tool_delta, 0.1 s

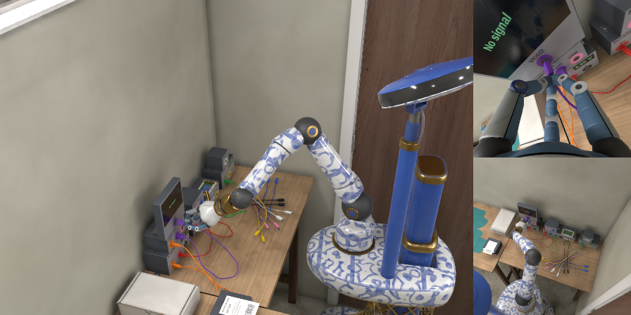R -225 1155 1376, -79 58 22, 61 78 12, 0, tips 0 -7 145, 6 2 148, -6 2 148. Base. Camera 2189, -2 54 84, 100 4 0

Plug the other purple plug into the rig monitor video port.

R500500503501496505500t500503499i489495494m513494493 B500500500
